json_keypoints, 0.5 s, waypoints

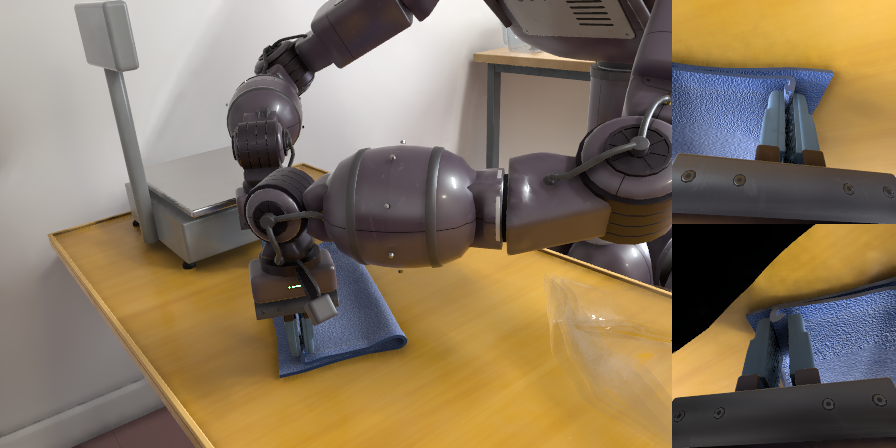R 695 -192 608, 0 -1 -100, -92 39 0, 12. L 795 60 607, 0 -1 -100, 92 -39 0, 4. Camera 1069 613 1009, -48 -79 -39, -83 55 -8
{"right": {"points": [695.4, -191.8, 727.9, 709.7, -198.6, 607.9, 680.6, -186.3, 607.9]}, "left": {"points": [795.1, 61.1, 727.3, 805.9, 55.5, 607.3, 783.4, 65.1, 607.3]}}

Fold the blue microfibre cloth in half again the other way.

{"right": {"points": [698.1, -192.9, 730.2, 732.3, -208.6, 610.4, 664.2, -179.7, 610.0]}, "left": {"points": [797.9, 59.0, 729.1, 833.3, 44.1, 609.2, 763.4, 73.5, 608.9]}}
